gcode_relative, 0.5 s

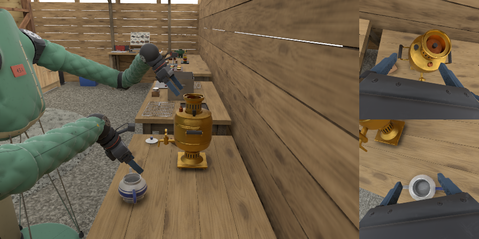R 570 -219 147, 54 21 -81, 36 -93 -1, 92. L 768 76 350, 62 -17 -77, -26 -97 1, 108. Base. Camera 626 -1047 628, 12 93 -35, 99 -13 1

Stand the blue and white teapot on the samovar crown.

T1 G91 G1 X-7.5 Y1.6 Z-18.1 A0.0 B-0.2 C0.9 S92.0
T2 G91 G1 X-40.4 Y95.4 Z-59.9 A0.7 B2.2 C3.9 S108.5
M100 (base) 0.1 -0.1 0.0
